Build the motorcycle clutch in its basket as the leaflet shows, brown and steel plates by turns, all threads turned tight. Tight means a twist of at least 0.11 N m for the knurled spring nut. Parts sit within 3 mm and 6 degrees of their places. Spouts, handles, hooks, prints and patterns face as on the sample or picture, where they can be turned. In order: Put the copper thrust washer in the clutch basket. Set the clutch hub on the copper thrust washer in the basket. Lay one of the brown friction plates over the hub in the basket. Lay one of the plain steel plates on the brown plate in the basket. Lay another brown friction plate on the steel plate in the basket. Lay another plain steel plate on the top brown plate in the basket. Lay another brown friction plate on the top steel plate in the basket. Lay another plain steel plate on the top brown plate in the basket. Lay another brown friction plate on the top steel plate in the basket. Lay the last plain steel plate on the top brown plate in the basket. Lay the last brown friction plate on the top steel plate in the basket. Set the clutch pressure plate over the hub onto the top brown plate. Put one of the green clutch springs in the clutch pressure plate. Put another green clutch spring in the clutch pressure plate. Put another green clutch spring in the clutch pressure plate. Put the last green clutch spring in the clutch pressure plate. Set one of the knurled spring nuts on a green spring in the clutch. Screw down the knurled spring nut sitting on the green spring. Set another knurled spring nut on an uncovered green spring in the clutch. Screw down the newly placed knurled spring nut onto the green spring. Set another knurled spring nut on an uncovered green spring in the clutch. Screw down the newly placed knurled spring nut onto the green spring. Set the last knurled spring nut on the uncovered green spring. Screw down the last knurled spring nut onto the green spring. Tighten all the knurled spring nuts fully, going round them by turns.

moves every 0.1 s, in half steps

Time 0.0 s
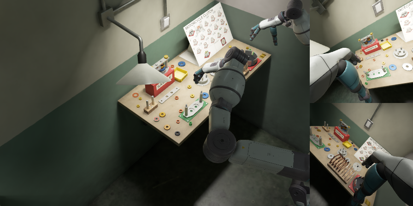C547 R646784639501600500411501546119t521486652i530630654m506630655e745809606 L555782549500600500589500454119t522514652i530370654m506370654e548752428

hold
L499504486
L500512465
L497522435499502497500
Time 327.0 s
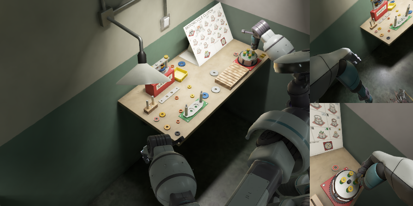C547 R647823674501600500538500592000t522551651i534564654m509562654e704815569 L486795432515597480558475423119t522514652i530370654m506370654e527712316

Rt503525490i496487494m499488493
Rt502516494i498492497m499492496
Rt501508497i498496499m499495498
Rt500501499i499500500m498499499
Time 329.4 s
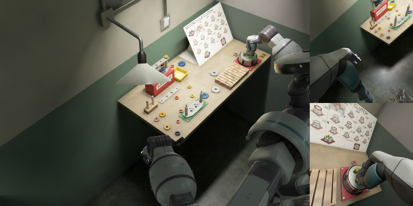C547 R640829667500600500489500599000t520549652i533561653m509562652e718814563 L486795432515597480558475423119t522514652i530370654m506370654e527713316

R498530499498608499500t502509498i499499499m500498500
R496530499498590499500t503510498
R497530497499548498500t504512497i500498499m500496500
R497522497t505513496i500498499m499495499
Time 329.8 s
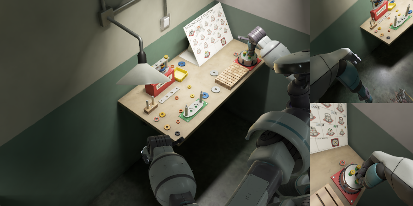C547 R640828668501600501538499593000t517548653i533560653m509564652e702820565 L486795432515597480558475423119t522514652i530370654m506370654e527713316

R497506497t506514496i500498499m499494499
R497488497498502499500
R498470499t504514496i499496499m500493498
R500464500t503513495
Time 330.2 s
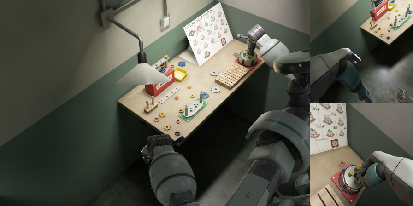C547 R639824668501600500538499592000t520551652i533561653m509563654e700820567 L486795432515597480558475423119t522514652i530370654m506370654e527713316

R501478498t503514495i498495498m499493497
Rt503515494
Rt503516494i498495497m499492496
Rt504517494i498494498m499492496
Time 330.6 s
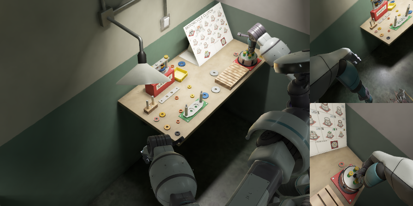C547 R639823667501600500538499592000t520552652i533561653m509563654e700819567 L486795432515597480558475423119t522514652i530370654m506370654e527713316

Rt504518493i498494497
R499502502500496500500t504519493i498493497m499491496
R499504516500470500500t503512495i500496498m499494497
R501508534500440500500t503505498i501500500m499498499
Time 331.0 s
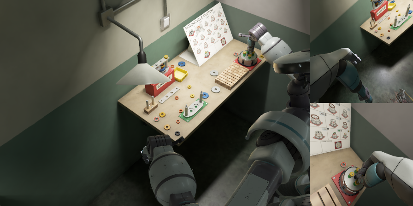C547 R639823670502600500524500597000t520552652i533561653m509563654e702818568 L485795432515597480558475423119t522514652i530370654m506370654e527713316

R502512542500424500500t502499500i501503501m499501500
R504512545499420502500
R502510544499420502500
R500510544501424502500
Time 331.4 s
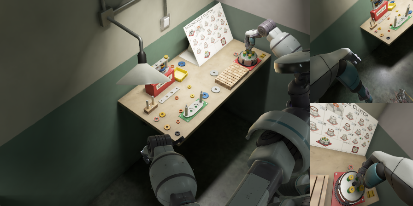C547 R639826679503600500466501594000t521550652i534564654m508565654e713810570 L486795432515597480558475423119t522514652i530370654m506370654e527712316

R500516529501450504500
R501524511i500499500
R500528500499502502500t501501500m501499500
R501530498500514500500
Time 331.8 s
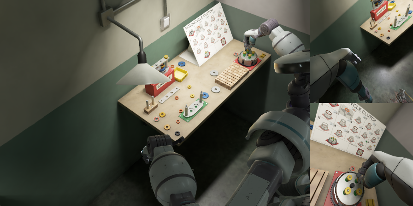C547 R639828682501600501455500589000t521550652i534564654m508563653e715807571 L486795432515597480558475423119t522514652i530370654m506370654e527712316

R501532498498546499500t502510496i499495498m500496499
R501532498498582501500t502521492i497490496m499491497
R498532499498602499500t503527489i496486494m499489495
R496530499498608499500m499488495
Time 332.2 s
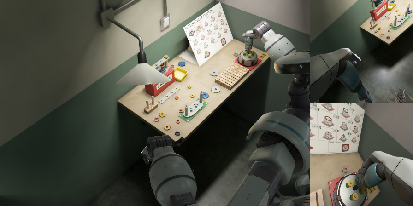C547 R639828682500600500513500599000t521552652i533563654m509561652e705814570 L486795431515597480558475423119t522514652i530370654m506370654e527713316

R496530499499580498500
R496528499499536498500
R498516499
R500500500
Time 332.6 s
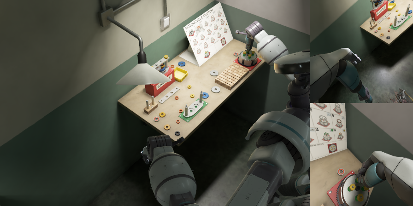C547 R639828681500600500538500592000t521553652i533563654m509561652e695816572 L486795432515597480558475423119t522514652i530370654m506370654e527713316

R500482500
R498464499t503524489
R500464500t503522490i497489495m499491495
R501484498t503524490i497488495
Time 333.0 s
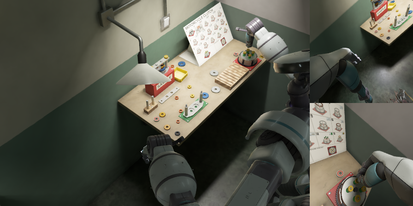C547 R639823682501600500538500592000t522553652i533562654m509561653e694815574 L486795432515597480558475423119t522514652i530370654m506370654e527713316

Rt503524489
Rt503523490i497489495m498491495
Rt502521491i497490495m498492495
hold
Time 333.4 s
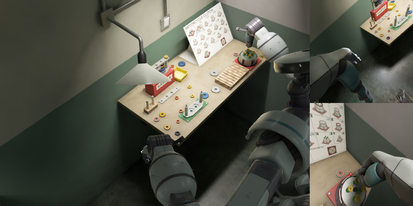C547 R639823682501600500538500592000t522553652i534563654m509561653e694814574 L486795432515597480558475423119t522514652i530370654m506370654e527713316

Rt503523490i497489495m498491495
R497502497500488500500t502516493i498492497m498494497
R492506491500446500500t502509496i499496498m498498499
R489508487500408500500t501501499i500499500m499501501e589484480
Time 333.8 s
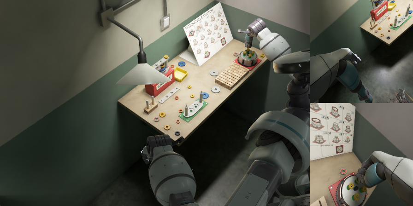C547 R638824680502600500513500599000t522553652i534563654m507562653e698814573 L485795432515597480558475423119t522514652i530370654m506370654e527712316

R490506485500392500500t500497500i500501501m500503502
R488504484499390502500
R486506484499392504500
R485508485499396504500i500500499
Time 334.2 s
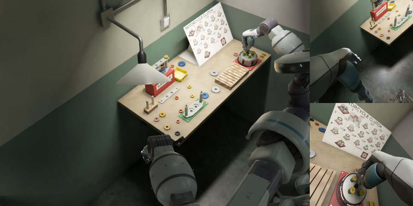C547 R635825676503600500437501578000t522550652i534564655m508564654e715807572 L486795432515597480558475423119t522514652i530370654m506370654e527712316

R487506488501400504500t501510496i499495497m500495497e510466524
R487506488499404504500t503521491i497490495m499490494e487470532
R490512491498432501500t504525489i497488495m499488493
R496520499498470501500t503516494i498492497m500493496
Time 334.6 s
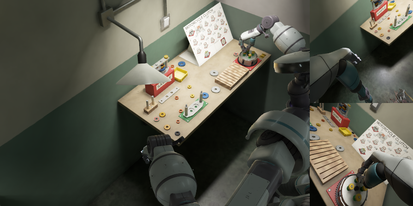C547 R632828674502600501405501531000t522556650i535563654m506560652e715800577 L486795432515597480558475423119t522514652i530370654m506370654e527712316

R500526500498498501500t501507498i499496499m501498500
R502528501498510501500t501500500i498498499m502501501
R500532500498536499500t501511496i496492497m501495498
R498534499498570499500t503520491i495487494m500490494
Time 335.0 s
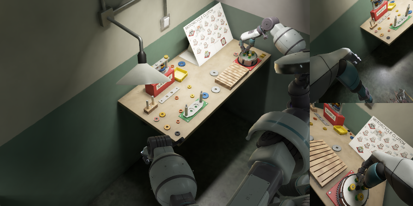C547 R633828675501600500412501548000t522557650i535565655m508561653e715801576 L486795431515597480558475423119t522514652i530370654m506370654e527712316

R499534498498590499500i496486494e509552453
R498534499500594500500i496485494m499489494e487558457
R496532501500596500500t503519492m499490495e466558465
R495532503501602498500i494487494e443558475
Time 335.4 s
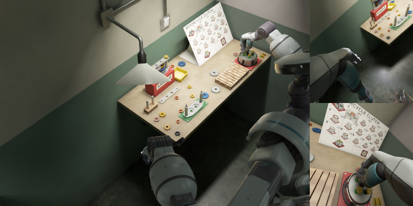C547 R633829674500600500464500593000t522559649i536563654m508561653e714811569 L486795431515597480558475423119t522514652i530370654m506370654e527713316

R497532503501606498500i494487494m499489494
R496532505501608498500i494488494m500490494
R498532508499600498500
R500530508499562496500i495488495
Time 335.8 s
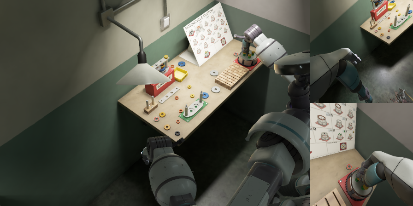C547 R632828673500600500533500594000t522561649i536562654m507565653e695819569 L485795431515597480558475423119t522514652i530370654m506370654e527713316

R499526510501526496500i494488495m500485494
R501512511
R503494511
R501476511
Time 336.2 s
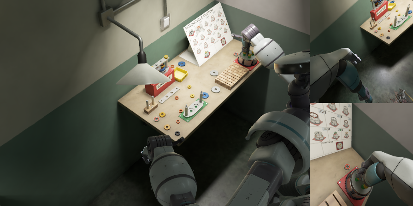C547 R632828673502600499537501593000t522562649i536562654m508566655e691819570 L486795432515597480558475423119t522514652i530370654m506370654e527713316

R501464511
R501462511i494489495m499485492
Rt502515493
R500464506506502502500t502515493
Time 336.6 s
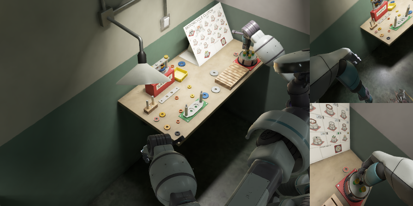C547 R632822675501600500538500592000t521561649i535563654m507562654e690818572 L486795432515597480558475423119t522514652i530370654m506370654e527712316

Rt503516492i495487494
Rt503513494i496489495m501490494
R501506502t501505497i498493497m501494497
Rt500498500i499496499m500498499
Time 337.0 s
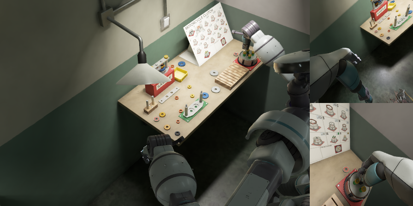C547 R632823675501600500538500592000t522561649i535564655m508563654e690818572 L486795432515597480558475423119t522514652i530370654m506370654e527713316

Rt498491501i500499500m499501500
R501502498t498490502i500500501m499502501
Ri500501500
hold
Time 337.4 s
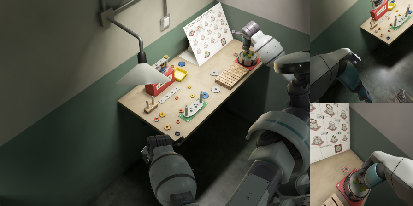C547 R632823674501600500538500592000t521555650i535564656m507563654e691818572 L486795432515597480558475423119t522514652i530370654m506370654e527713316

Rm500503501
hold
R510502501500472500500
R525506501500428500500m500499500
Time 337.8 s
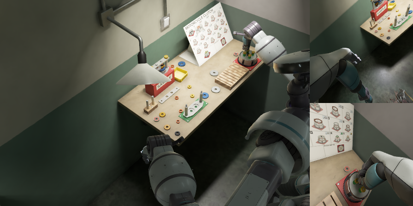C547 R633824674502600500524500597000t520551651i534561655m507565655e693818571 L485795432515597480558475423119t522514652i530370654m506370654e527713316

R535506500500400500500
R537506500499392502500
R535504502499396502500m501499499
R531504501501402502500t501500500
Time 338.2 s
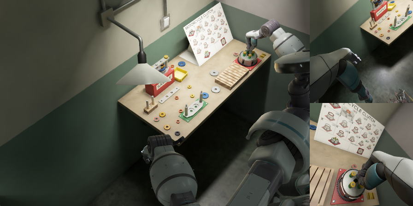C547 R641825674503600500449501586000t520550651i534561654m508564655e716810568 L486795432515597480558475423119t522514652i530370654m506370654e527712316

R529506502499406504500i501503501
R530506502499406504500m500499500
R530504502499408502500e505456533
R522512502498434501500
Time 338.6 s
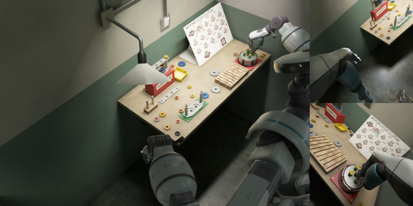C547 R647827675502600502407501536000t520550651i534562655m508564655e723800572 L486795432515597480558475423119t522514652i530370654m506370654e527712316

R508522502m500498499
R500528500496498501500t501501500
R501530498498510499500i500501500
R501532498498536499500t501503500
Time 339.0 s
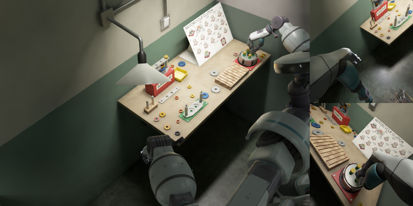C547 R647829675501600501407500537000t520550651i534560654m508563654e722800573 L485795432515597480558475423119t522514652i530370654m506370654e527712316

R502532499498570499500t502513496i499497498m500494497
R501532498498588499500t504524491i498492496m499488494e510550449
R501532498498594499500t505527490i497490495m499486493e492556454
R499530498499596498500i496491495e471558465
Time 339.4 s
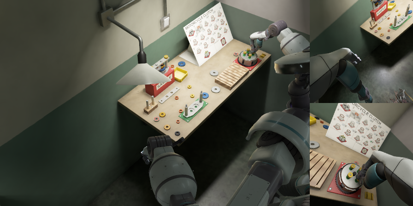C547 R647829674500600499448501585000t516553651i534557653m505562654e723807566 L486795431515597480558475423119t522514652i530370654m506370654e527713316

R498530499501600498500i496492496e449560475
R498530501501606498500
R498528501501610498500i497493496
R498528501501600498500i497493496
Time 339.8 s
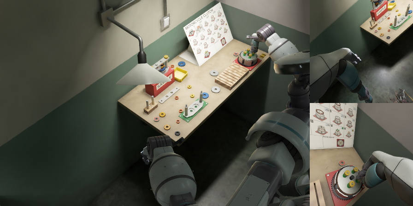C547 R647829674500600500522500598000t514555650i532556653m504564655e709818564 L486795431515597480558475423119t522514652i530370654m506370654e527713316

R499526502501560498500
R499522502499522498500i498493496
R501508502i498493496
R503490503
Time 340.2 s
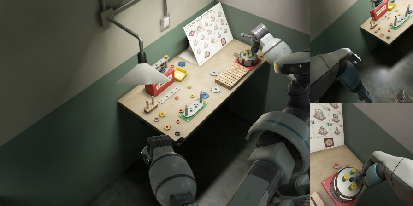C547 R646829674501600499538500593000t514555650i532556652m504564655e701820566 L486795432515597480558475423119t522514652i530370654m506370654e527713316

R501472502
R502458501
R504468499t508521491i499498497m503489493
R502490499i499497497
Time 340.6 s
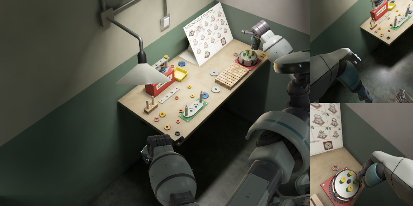C547 R647823674501600500538500592000t517557650i532555652m505564655e701818568 L486795432515597480558475423119t522514652i530370654m506370654e527713316

Rt507520492
Rt507520491i498495497m502486492
Rm501485492
hold
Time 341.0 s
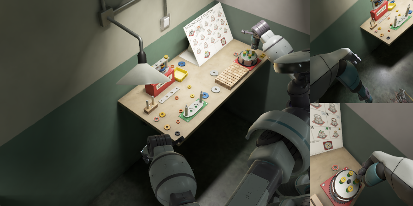C547 R647823675501600500538500592000t518558650i532557652m509567656e701818568 L486795432515597480558475423119t522514652i530370654m506370654e527713316

R498498499t506515493i499496498m498486493
R496498499t505508496i500499500m499490495
Rt503501499i502503501m500493497
R500500500t502494501i502506502m500497499
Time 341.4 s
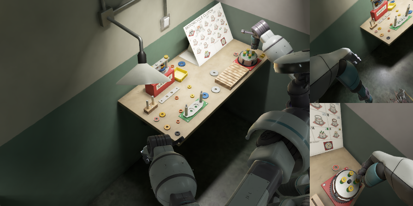C547 R646823674501600500538500592000t518558650i533558652m507567655e700818568 L486795432515597480558475423119t522514652i530370654m506370654e527713316

Rt502493502i503507503m500498500
Rt501493501i503507503
R497504495500472500500t501493501i503506502m500500499
R491508489500428500500t499492501i501507501m499506500
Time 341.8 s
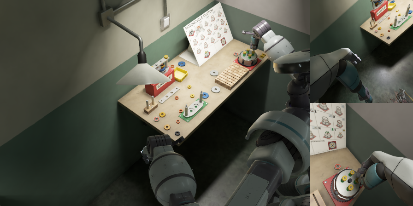C547 R646823674502600500524500597000t520550651i536565655m507566655e702818568 L485795432515597480558475423119t522514652i530370654m506370654e527713316

R488508484500398500500t499490501i502511501m500510500
R488506482499390502500t500491502i499510501m501509501
R491504487501416502500i498505500m501505500
R495502495501460504500t501498501
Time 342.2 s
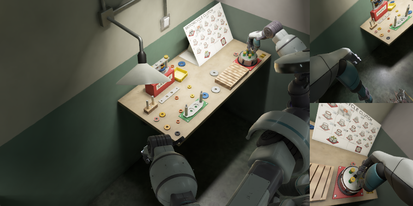C547 R644824671502600501459500591014t519540653i535575656m508575656e718812564 L486795432515597480558475423119t522514652i530370654m506370654e527712316

R496502499t501500500i499500499m501500499
Ri499500499
Rt501499500i499497499m501499499
R497502495500474500500t501503500i499494500m500496500
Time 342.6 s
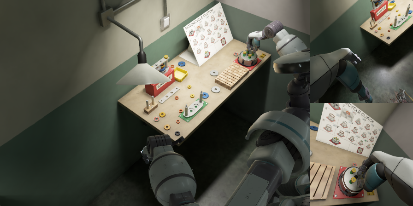C547 R643825671501600500456500590013t520540653i534573655m509575655e719812564 L486795432515597480558475423119t522514652i530370654m506370654e527713316

R493506490500434500500t501503501m500495500
R489508487500408500500i500494500m500495500
R487506488500400500500t501504500i500494499m500494499e510454536
R488508490499410502500t501505500m500495500
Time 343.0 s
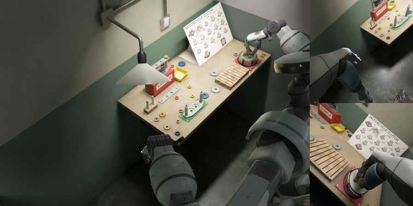C547 R640826668501600501410501544002t521545653i534566655m509568654e724804568 L486795432515597480558475423119t522514652i530370654m506370654e527713316

R491516493498448501500t500505500m500495500
R497524497t500505500i500499500
R501528498498504499500t500501500i500501501m500499500
R502532499496522499500t501510497i499496499m500496499
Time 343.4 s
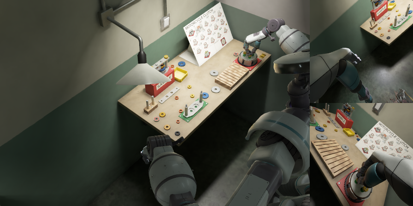C547 R639828667501600501406500534000t521548654i534565655m509564653e722803571 L485795432515597480558475423119t522514652i530370654m506370654e527713316

R502534499496554499500t502521492i497490496m499491496
R502534499496582499500t504529487i496486494m499487494e505548452
R502532499498594499500e489558451
R502530499498598499500e470560458
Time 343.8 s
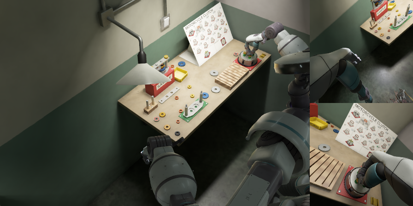C547 R639829668501600501440500580000t519550653i533561653m511564652e722810564 L486795432515597480558475423119t522514652i530370654m506370654e527713316

R501530496498602499500e451560469
R500530494498606499500m496488495e429560480
R500530494498610499500e409554493
R500530494496610499500e395544505
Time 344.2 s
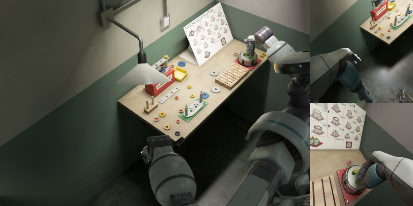C547 R639828668500600502513498599000t509551651i531557652m510568653e708820562 L485795432515597480558475423119t522514652i530370654m506370654e527713316

R502530494496580499500e419528506
R502530492496538499500
R502518492
R502498494t514523491m497483493
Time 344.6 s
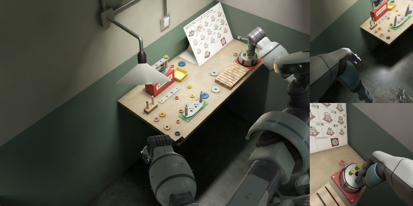C547 R640829667500600501538499592000t513555650i530551649m509569655e698823563 L486795432515597480558475423119t522514652i530370654m506370654e527713316

R498476499i500501500
R498462501
R498468499
Ri500499500
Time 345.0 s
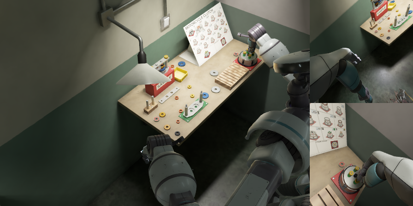C547 R639823667500600500539500592000t514557650i530552649m506568655e697822566 L485795432515597480558475423119t522514652i530370654m506370654e527713316

R500498500
hold
hold
hold
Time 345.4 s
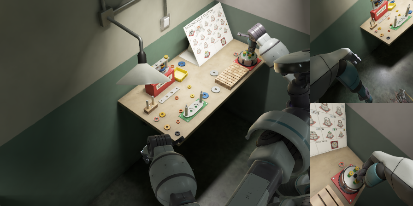C547 R639823667500600500539500592000t514557650i530552650m506568655e697821566 L486795432515597480558475423119t522514652i530370654m506370654e527713316

R501504513498454499500t510516493i501501500m501485493
R501508527499408498500t509506496i503507502m501491495
R505506533502392501500t508492501i504516505m500502499
R505506533501398502500t507484503i504519505m500507500
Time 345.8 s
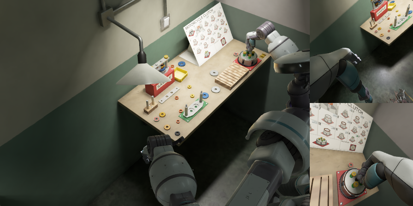C547 R639824672503600500477501597000t517554649i533559652m507570655e709816566 L486795432515597480558475423119t522514652i530370654m506370654e527712316

R504502522501434504500t506484503i504518505m500508500
R499500510501474504500t502489502i502510501m501506500
R498500501t500496501i500505501m501502500
Ri499502500m501499500
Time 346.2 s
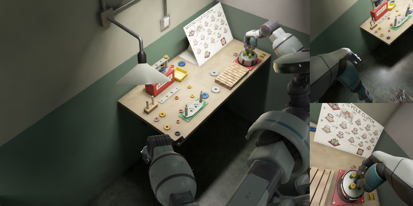C547 R639824674501600500458500591015t522540652i535574655m508576655e714812567 L485795432515597480558475423119t522514652i530370654m506370654e527713316

hold
Rt500501500
R502504501
Rt500502500i499500500m500499499
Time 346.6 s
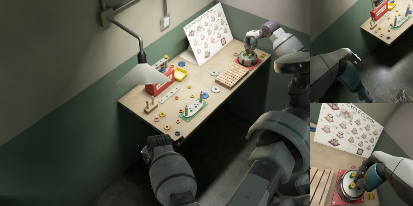C547 R640825674501600500458500591014t522541653i534574655m509575655e714812567 L486795432515597480558475423119t522514652i530370654m506370654e527713316

hold
hold
R501504511500462500500i500497500m500497500
R502506523500422500500t499503500i500495500m500496500
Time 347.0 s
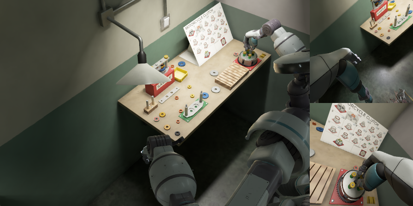C547 R639825676502600500442501581011t522542653i534573655m509573654e716811568 L485795432515597480558475423119t522514652i530370654m506370654e527713316

R504506530500410500500i500495500m500496500
R502506530500410500500t500503500i500494500m500496500e497434555
R499506527499418502500t500503500i500494500m500496500e498422560
R499512518499450502500t500503500m500496500e501444540
